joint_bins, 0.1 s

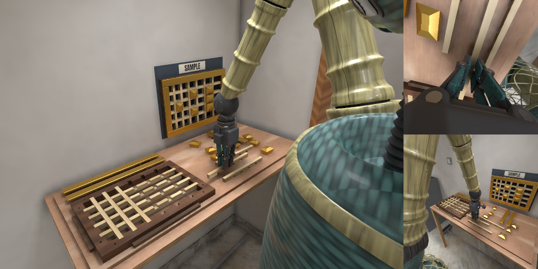R joints 162 11 -13 135 -15 -25 99, 499 -351 61, 0 0 -100, -98 19 0, 11. Torso joints 511. Camera 96 336 533, 55 -73 -41, -81 -59 -3

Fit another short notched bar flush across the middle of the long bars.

131 129 135 127 123 122 127 1 128
